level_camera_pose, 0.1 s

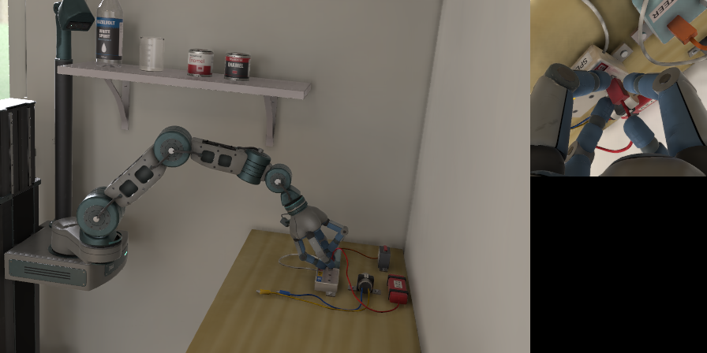R 228 621 1547, 60 80 -9, 79 -61 -11, 27, tips 0 -25 159, 20 0 159, 0 21 124, -21 0 159. Base. Camera 678, 2 25 97, 100 -9 0
R557655637560580491579439489027t500500500i500500500m500500500r500500500 B500500500

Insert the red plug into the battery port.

R557655637560579491579439489025t500502501i498500500r502500500
